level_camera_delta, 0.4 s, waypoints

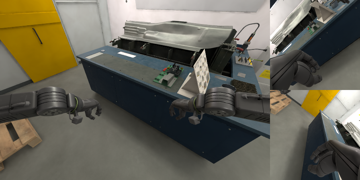R 185 394 284, 0 100 0, -50 0 87, 13, tips 13 27 105, 20 52 106, 5 52 105, -8 34 56, -18 33 50. L -183 395 285, 0 100 0, -50 0 -87, 13, tips 13 -27 104, 20 -52 105, 5 -52 105, -8 -34 56, -18 -33 50. Base. Head 0 40. Camera 1331, 0 64 76, 100 0 0

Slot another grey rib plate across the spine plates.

R499500501500500500501t500500500i500500500m500500500r500500500l500500500 L499501501500500500501t500500499i500500500m500501500r500500500l500500500 B570548466 E501500
